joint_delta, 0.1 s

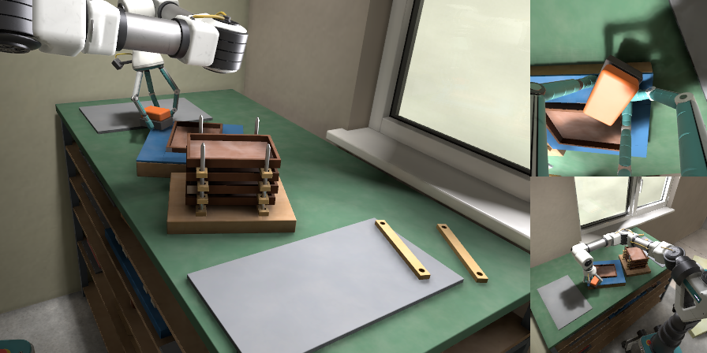R joints 70 66 -63 98 -106 110 -113, 462 -411 858, -17 -22 -96, 77 -64 1, 37, tips 0 -40 198, 6 16 194, -3 17 193. Torso joints 295. Base. Camera -739 -484 1290, 88 -17 -44, -15 -99 8

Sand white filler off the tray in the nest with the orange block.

R501505501491498498486485t500535491i487482492m506477494 B500500500
